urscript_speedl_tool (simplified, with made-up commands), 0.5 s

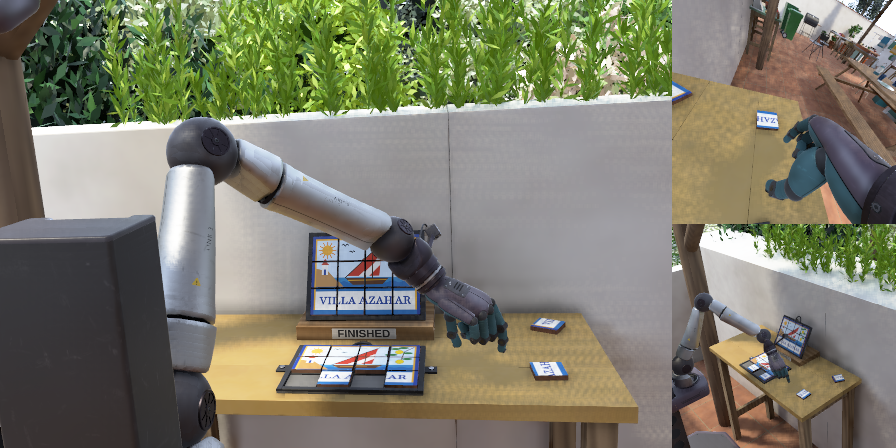R 219 439 1052, 18 96 19, 85 -5 -52, 43, tips 15 7 124, 15 86 126, 6 43 74, -10 40 66, -22 40 59. Base. Camera 500, -1 20 98, 100 6 0

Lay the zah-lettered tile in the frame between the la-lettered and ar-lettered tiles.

speedl(in_tool([0.035, 0.176, 0.058, 0.24, -0.07, -0.65]), a=5)
rq_move(142)
set_thumb([0.000, 0.000, 0.000])
set_index([0.000, 0.000, 0.000])
set_middle([0.000, 0.000, 0.000])
set_ring([0.000, 0.000, 0.000])
set_little([0.000, 0.000, 0.000])
set_base([0.000, 0.000, 0.000])
